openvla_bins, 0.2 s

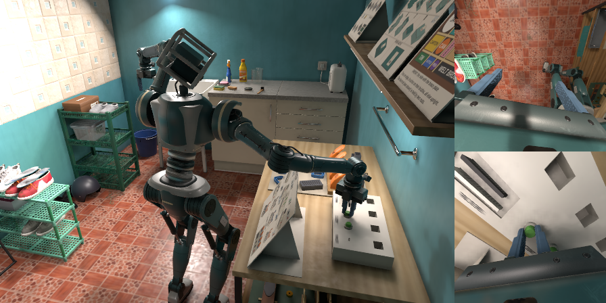R 492 245 1293, 2 90 43, 69 30 -66, 21. L -464 -364 1871, 2 90 43, 87 19 -45, 110. Base. Camera 870, -3 -90 -43

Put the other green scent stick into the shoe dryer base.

128 128 128 128 128 128 82 128 128 128 128 128 128 255 128 128 128
